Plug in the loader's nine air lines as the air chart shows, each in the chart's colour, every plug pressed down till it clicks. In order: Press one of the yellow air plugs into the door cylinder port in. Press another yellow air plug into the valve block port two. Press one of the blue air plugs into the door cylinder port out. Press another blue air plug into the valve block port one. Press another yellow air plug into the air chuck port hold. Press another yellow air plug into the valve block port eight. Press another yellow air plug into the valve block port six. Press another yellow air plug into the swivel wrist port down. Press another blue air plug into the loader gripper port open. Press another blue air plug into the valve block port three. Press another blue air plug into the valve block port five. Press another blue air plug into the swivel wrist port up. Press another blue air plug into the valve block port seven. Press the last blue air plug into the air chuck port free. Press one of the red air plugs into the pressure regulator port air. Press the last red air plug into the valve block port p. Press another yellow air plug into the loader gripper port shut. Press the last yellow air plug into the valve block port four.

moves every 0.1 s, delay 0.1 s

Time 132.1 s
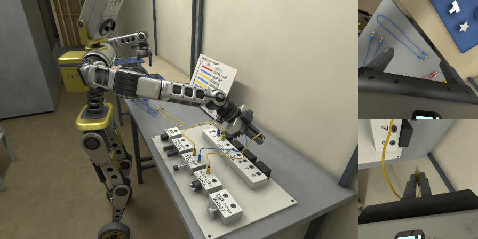C529 R573612402577559476546475585011e462561410 L439610635500600500553500585110e370572644

R502529490483494500500
R501529494485495501500
R500527498488496501500
R499523499493498500500
R500519500
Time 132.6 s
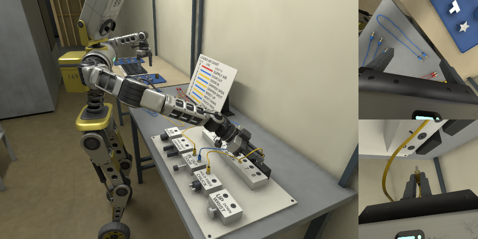C529 R574626398579552469538498593011e464569412 L439610635500600500553500585110e370572644

R500510500
R500503500
hold
hold
R500508500
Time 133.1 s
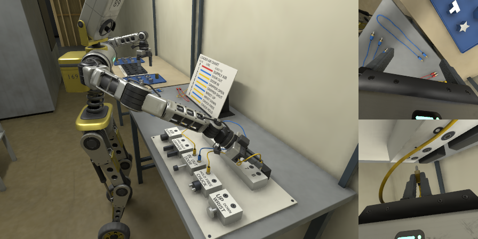C529 R574631398580551468537500593011e465572413 L439610635500600500553500585110e370572644

R500515501
R500516501
R500511500
R499507500
hold
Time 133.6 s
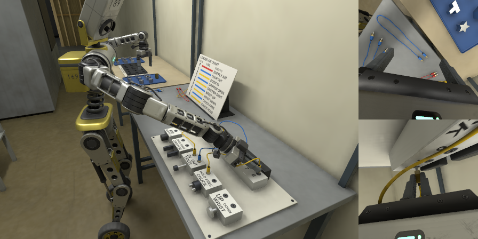C529 R574636398580551468537500593011e466576414 L439610635500600500553500585110e370572644

hold
hold
R500508500
R500512500
R500514500
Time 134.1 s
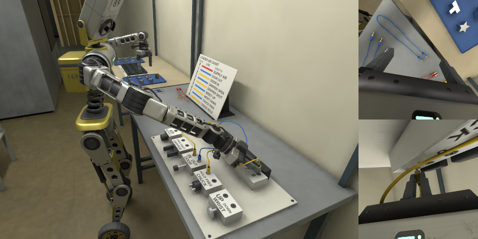C529 R574637398580550468538499593011e466577415 L439610635500600500553500585110e370572644

R501517500
R501517500
hold
hold
hold
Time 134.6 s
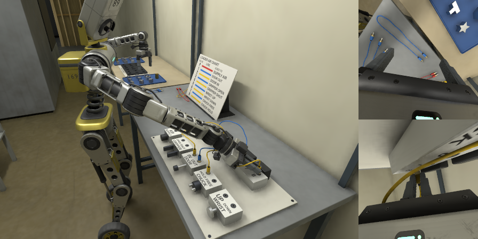C529 R574638398581549468538499593011e466578415 L439611635500600500553500585110e370572644

R499519501
R499522501
R499521501
hold
R498518501
hold
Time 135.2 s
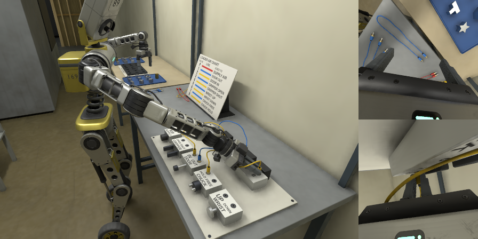C529 R574639398581549467538499593011e467579416 L439611635500600500553500585110e370572644

R498516501
R498509501e501495501
R498502501501499504515e501490499
R498500501
R499498501500500501500
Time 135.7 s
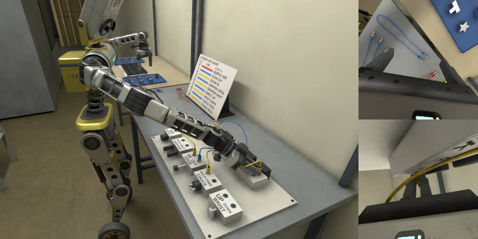C529 R574640398580551468537500593026e467577415 L439610635500600500553500585110e370572644

hold
R498499501
R490491504
R481481509501500500500
R476471516505500502500
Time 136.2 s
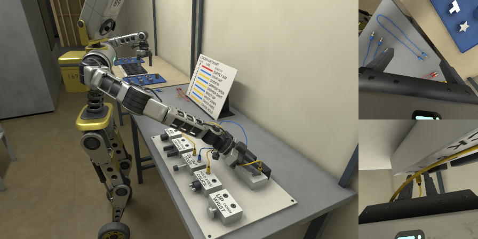C529 R572638399580552468537500593026e465575413 L439610635500600500553500585110e370572644

R474465524510499504500
R475463530514499506500
R475465534515499508503e481479487
R474472539516499509500e483482490
R472480543516499509495
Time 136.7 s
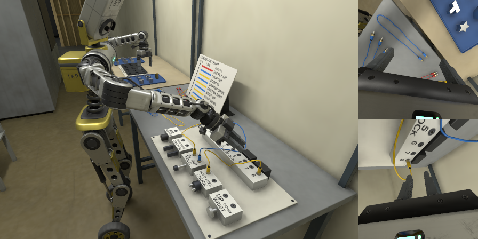C529 R559619413575563480537486592029e452563402 L439610635500600500553500585110e370572644

R470487546516500509500
R469491548516500510500
R468495549516500511500
R468497549516501511500
R468499549516501512500e501495501
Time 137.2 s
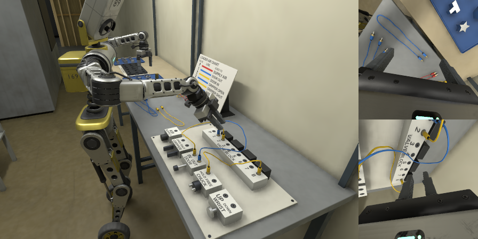C529 R540612441561579503542464584024e447560399 L439610635500600500553500585110e370572644

R468500550515501512500e504493503
R467502550515502512500
R467503549514502513500
R468503549514501514500
R468504549513501514500
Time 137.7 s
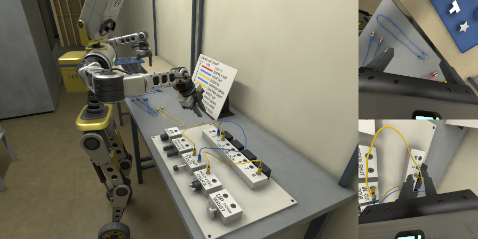C529 R524612465545586523552454572024e449558401 L439610635500600500553500585110e370572644

R468504549513502514500e514496510
R467505549512502514500e516496512
R468505549512502514500e518498515
R468506548512501515500e518501515
R468506547511501515500e519502517
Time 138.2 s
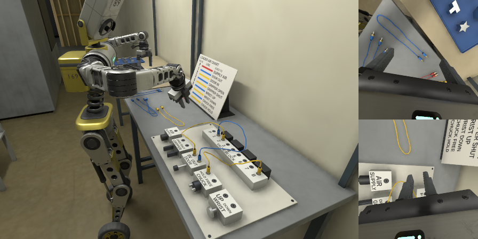C529 R506615492523588542567454558024e458557407 L439610635500600500553500585110e370572644

R468507548510501516500
R469509548510501516500
R470510547510502516500
R469511546509502516500e521510527
R469513546508501516500
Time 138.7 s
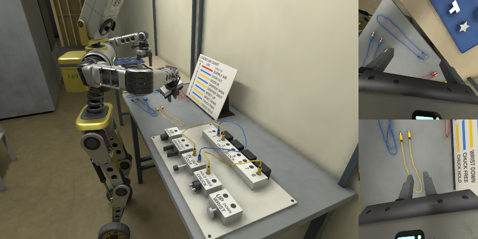C529 R489619518499581558581466548024e469560418 L439610635500600500553500585110e370572644

R470517545508500516500
R472520543508500516500
R473524541507500516500
R475527539506500516500
R480528531505500514500
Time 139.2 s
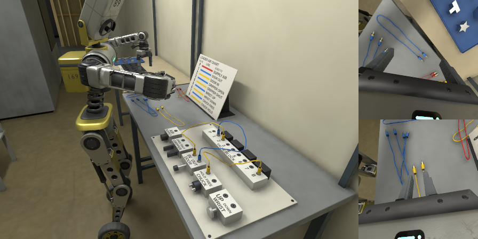C529 R473629543476568569589487544024e479573435 L439610635500600500553500585110e370572644

R485527523504500510500
R492523512502500506500e498522512
R497519504501500503500
R500511500
R500504500
